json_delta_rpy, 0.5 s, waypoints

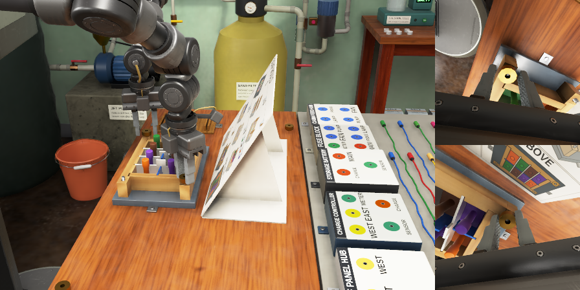R 536 -170 75, 1 1 -100, 62 -79 0, 25. L 415 84 75, 0 0 -100, 99 10 0, 37. Base. Camera 603 -1092 624, 1 89 -45, 100 -2 -2

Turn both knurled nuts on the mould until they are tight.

{"right": {"position": {"x": -0.1, "y": -1.0, "z": -1.2}, "rotation": {"roll": -0.1, "pitch": 0.0, "yaw": -3.2}, "grip": 0.00}, "left": {"position": {"x": 0.2, "y": 0.2, "z": -0.1}, "grip": 0.00}, "base": {"forward": 0.1, "left": 0.0, "turn_left": 0.0}}
